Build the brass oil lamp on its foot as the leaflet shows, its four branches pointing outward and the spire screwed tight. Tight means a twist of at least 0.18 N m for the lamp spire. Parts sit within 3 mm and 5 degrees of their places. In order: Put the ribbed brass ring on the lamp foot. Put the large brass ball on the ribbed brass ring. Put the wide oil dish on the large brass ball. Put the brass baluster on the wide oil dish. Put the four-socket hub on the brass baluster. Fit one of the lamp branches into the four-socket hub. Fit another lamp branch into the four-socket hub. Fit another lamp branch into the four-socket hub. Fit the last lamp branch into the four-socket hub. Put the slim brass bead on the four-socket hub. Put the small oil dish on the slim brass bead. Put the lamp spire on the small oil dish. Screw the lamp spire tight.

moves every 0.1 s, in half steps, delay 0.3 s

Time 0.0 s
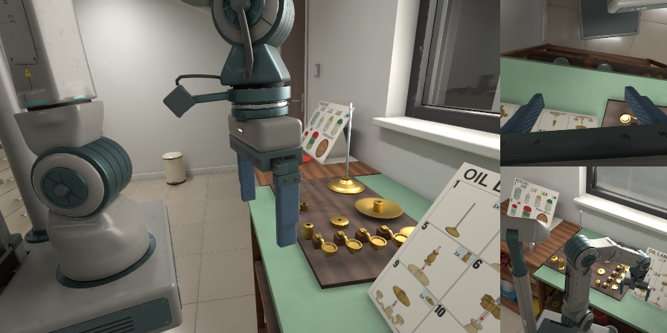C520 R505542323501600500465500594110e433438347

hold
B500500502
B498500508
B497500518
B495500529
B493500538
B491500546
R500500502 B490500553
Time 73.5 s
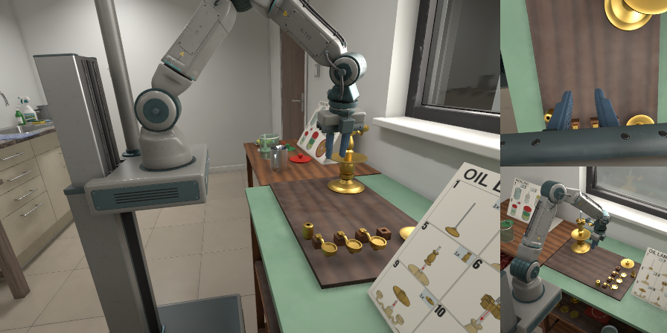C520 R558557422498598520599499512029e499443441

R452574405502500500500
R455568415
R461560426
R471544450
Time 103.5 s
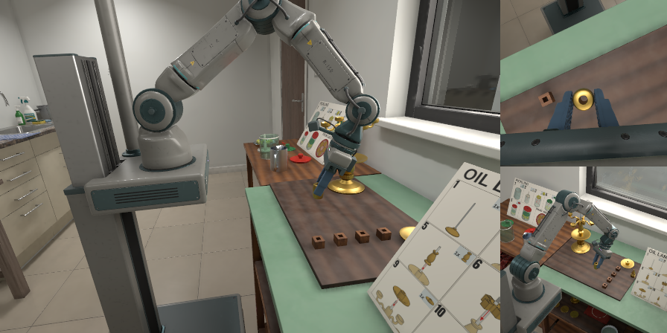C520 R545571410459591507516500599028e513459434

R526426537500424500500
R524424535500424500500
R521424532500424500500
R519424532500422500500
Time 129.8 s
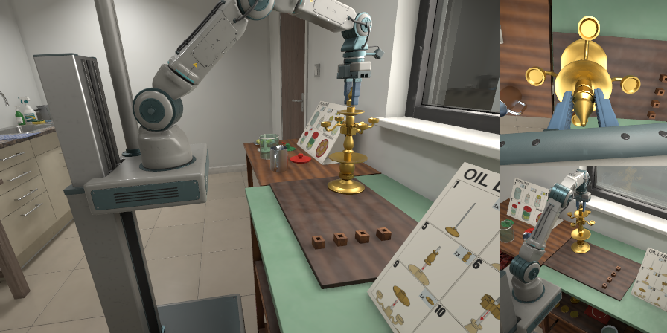C520 R586524473500600500527500404028e506450440

R500500500500616500500
R500500500500618500500
R500500500500620500500
R500500500500620500500
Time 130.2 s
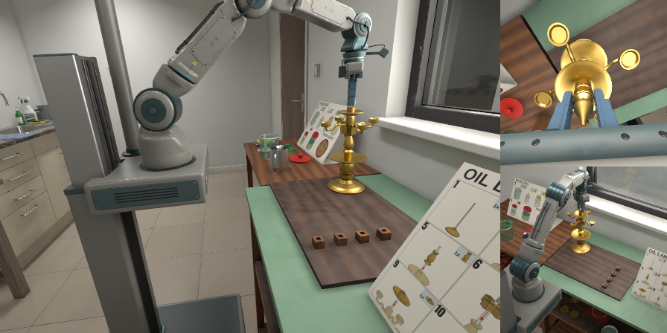C520 R586524473501600500463501407028e505450444

R500500500500620500500
R500500500500618502500
R500500500500618502500
R500500500500620500500
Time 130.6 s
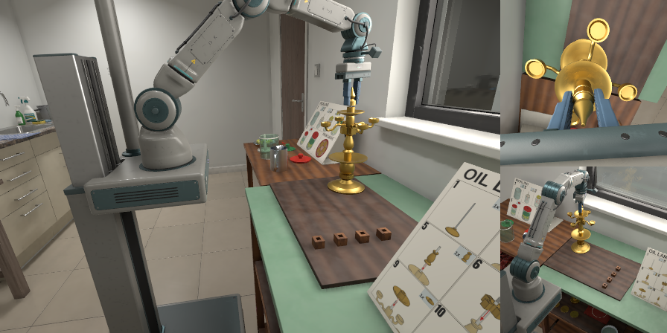C520 R586524474501600500406501465028e504449448

R500500500500620500500
R500500500500620502500
R498500500500618502500e494506532
R498500500500618500500
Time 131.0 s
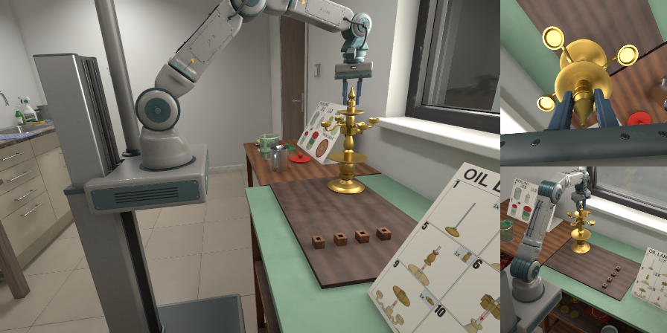C520 R587524474501600500411501546028e502449453

R498500500500620500500
R498500500500620500500
R498500500500618500500
R498500500500618500500
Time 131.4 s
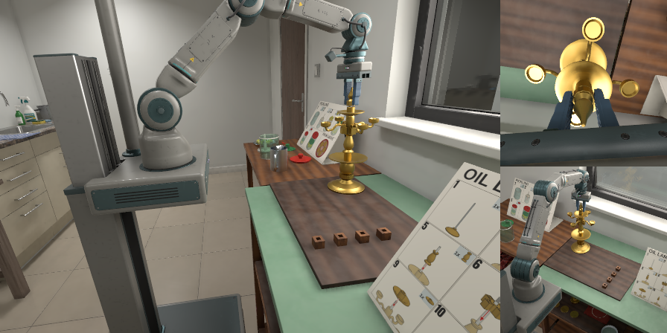C520 R587525474501600500475500597028e501449459

R498500500500620500500
R500500500500620500500
R500500500500620500500
R500500500500618500500
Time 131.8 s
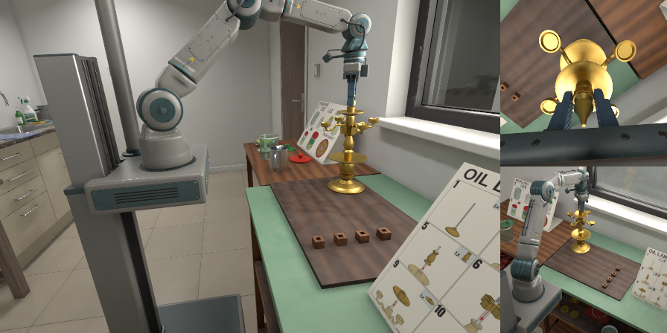C520 R587525473501600500555500584028e500450464

R500500500500618500500
R500502500500620500500
R500502500500620500500
R500502500500620500500e499516531
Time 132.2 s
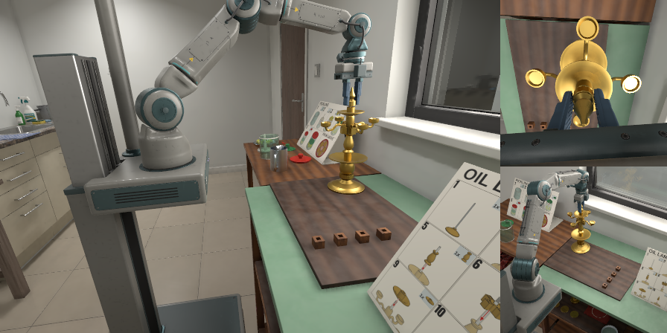C520 R586525473500600500599500515028e499452469

R500502500500618500500
R500502500500616500500
R500500500500606500500
R500500500500590500500
